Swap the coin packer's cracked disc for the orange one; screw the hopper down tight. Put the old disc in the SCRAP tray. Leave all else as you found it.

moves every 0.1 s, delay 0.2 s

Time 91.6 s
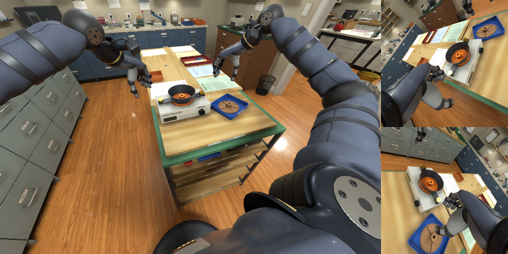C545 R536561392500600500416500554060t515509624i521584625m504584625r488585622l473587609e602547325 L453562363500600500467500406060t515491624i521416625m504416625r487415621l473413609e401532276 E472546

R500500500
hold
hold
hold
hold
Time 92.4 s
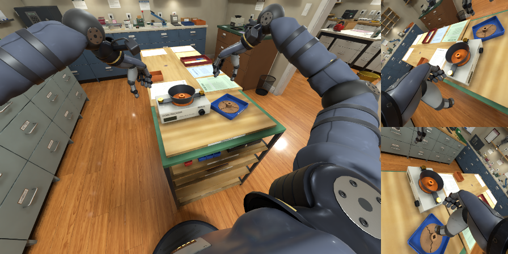C545 R536561392500600500416500554060t515509624i521584625m504584625r488585622l473587609e602547325 L453562363500600500467500406060t515491624i521416625m504416625r487415621l473413609e401532276 E472546

done
